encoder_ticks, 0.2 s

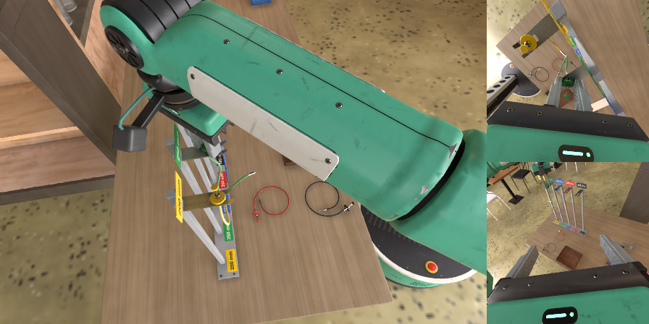R joints 83 31 -34 100 -79 84 -5, 573 -74 668, 21 83 -52, 97 -25 -1, 110. L joints 126 62 -120 73 -74 97 89, 609 566 466, -1 -2 -100, 99 -14 0, 21. Torso joints 734. Camera 415 732 829, 30 -39 -87, -87 -49 -8
2989,2404,1657,3188,1144,3003,1989,110,3481,2757,686,2877,1202,3157,3065,21,734

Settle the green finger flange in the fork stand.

2989,2404,1657,3188,1143,3003,1990,110,3478,2756,686,2872,1201,3158,3066,19,734
